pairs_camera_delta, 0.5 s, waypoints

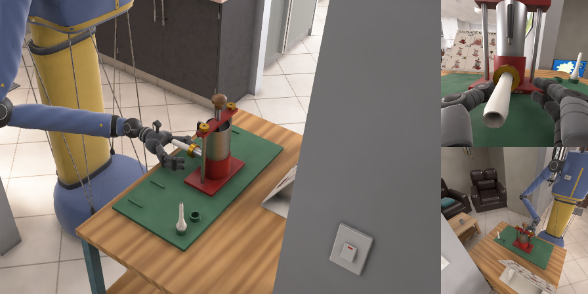R -117 32 1725, 82 39 -42, -57 50 -65, 70, tips 0 -47 176, 15 45 178, -15 45 177. Base. Camera 2030, 5 -78 -63

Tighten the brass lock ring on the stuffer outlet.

position x=+1 y=-22 z=-20 rotation rx=+0.1 ry=+0.0 rz=+0.1 grip=-1 thumb thumb_x=+0 thumb_y=+1 thumb_z=+0 index index_x=+0 index_y=+0 index_z=+0 middle middle_x=+0 middle_y=+0 middle_z=+0
